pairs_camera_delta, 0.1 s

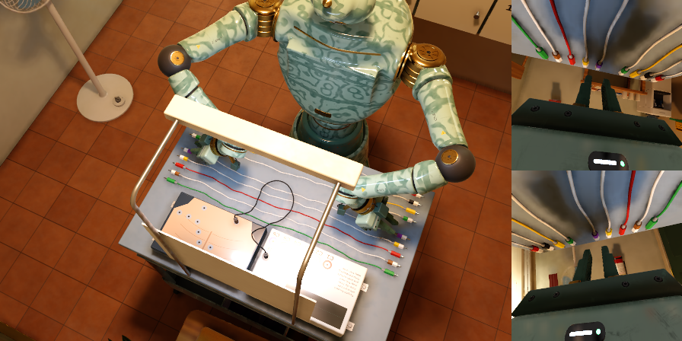R -193 -75 1557, -64 1 77, -42 83 -36, 19. L 403 166 1412, 72 54 44, 41 -84 35, 19. Base. Camera 1429, -5 -42 -91

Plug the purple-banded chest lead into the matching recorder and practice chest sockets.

R: position x=-2 y=+2 z=+7 rotation rx=-0.2 ry=+0.0 rz=+0.1 | L: position x=+3 y=+3 z=+6 rotation rx=+0.1 ry=+0.1 rz=-0.3 | base forward=+0 left=+0 turn_left=+0.0
